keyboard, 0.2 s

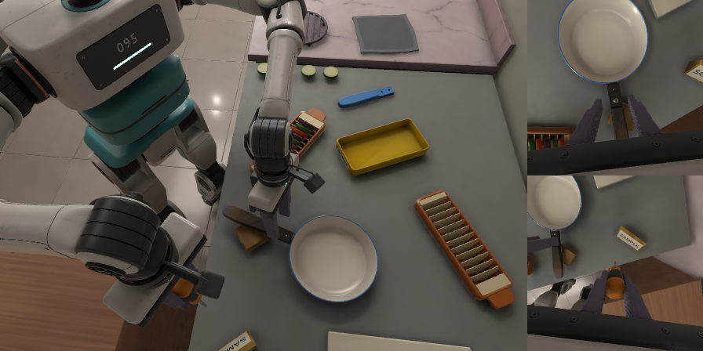R -148 559 115, 1 100 1, -53 1 -85, 28. L 2 705 291, 4 99 -17, -44 -13 -89, 51. Base. Camera 798, -4 86 50, 100 4 0

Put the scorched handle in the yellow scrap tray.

R> a8 r1 s10 x28 L> a32 f2 w11 i5
